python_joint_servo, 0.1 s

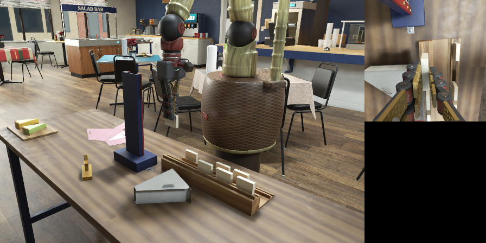R joints -33 17 27 103 1 33 97, 464 284 226, 0 1 -100, -90 -43 -1, 11. Torso joints 291. Base. Camera 760 1163 511, -34 -88 -32, -94 35 1
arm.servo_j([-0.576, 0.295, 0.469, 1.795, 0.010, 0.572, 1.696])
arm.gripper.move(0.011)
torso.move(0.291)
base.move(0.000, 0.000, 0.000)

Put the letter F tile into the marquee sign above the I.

arm.servo_j([-0.562, 0.225, 0.415, 1.799, 0.007, 0.700, 1.685])
arm.gripper.move(0.000)
